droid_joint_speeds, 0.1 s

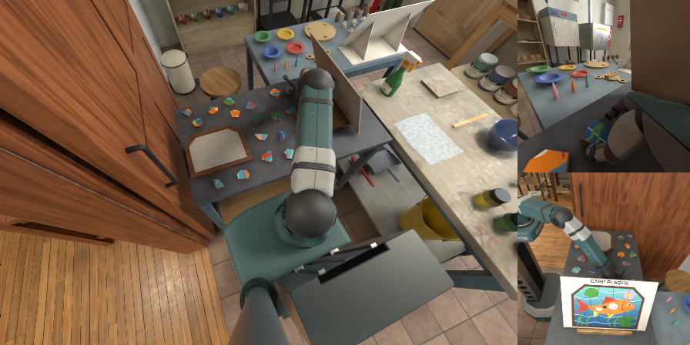R joints 31 76 63 -9 51, 742 -366 15, 56 21 -80, 35 -94 0, 28, tips 15 16 124, 15 75 126, 6 43 74. Torso joints 727. Base. Camera -3 148 817, 40 -17 -90, -40 -92 0

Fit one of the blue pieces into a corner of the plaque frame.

[-0.01, 0.02, -0.26, 0.50, -0.51, 0.75, 0.000, 0.000, 0.000, -0.001, -0.018, 0.002, 0.000, 0.000, -0.015, 0.000, 0.000, 0.000, 0.00]
